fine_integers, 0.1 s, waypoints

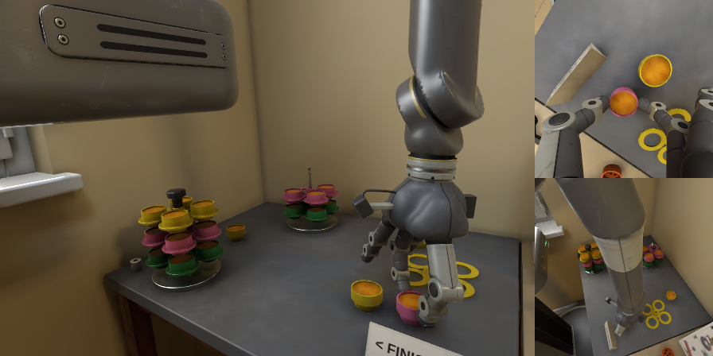R 386 -179 41, -6 7 -100, 77 64 0, 43, tips 0 -35 176, 30 118 163, 0 31 178, -30 118 163. Camera -59 -277 324, 76 61 -22, 61 -79 -8
38590,-17888,4128,-12994,-27693,-548,4256,0,-3468,17568,3034,11765,16320,0,3118,17761,-3034,11823,16260

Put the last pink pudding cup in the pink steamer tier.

38855,-17692,6827,-12804,-27816,-497,2796,0,-2466,17265,3034,10997,16881,0,1634,17362,-3034,11039,16846
